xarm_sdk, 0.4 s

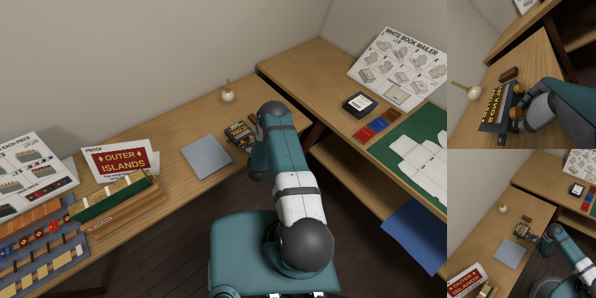R 598 40 33, 76 60 -24, 49 -77 -41, 12, tips 8 27 125, 16 63 125, 6 45 70. Base. Head -2 58. Camera 10 171 922, 53 -2 -85, -3 -100 0
arm.set_servo_cartesian([597.8, 40.2, 32.7, -120.0, -61.9, -24.6])
arm.set_gripper_position(107)
arm.move_thumb(8.4, 27.3, 124.6)
arm.move_index(16.0, 63.3, 125.4)
arm.move_middle(6.1, 45.3, 70.1)
base.move(0.0, 0.0, 0.0)
head.move(-1.9, 57.9)

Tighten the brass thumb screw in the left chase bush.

arm.set_servo_cartesian([597.8, 41.1, 34.3, -119.7, -61.7, -24.9])
arm.set_gripper_position(120)
arm.move_thumb(3.3, 27.9, 124.3)
arm.move_index(27.0, 64.9, 125.3)
arm.move_middle(6.1, 45.3, 69.7)
base.move(-0.1, 0.0, 0.0)
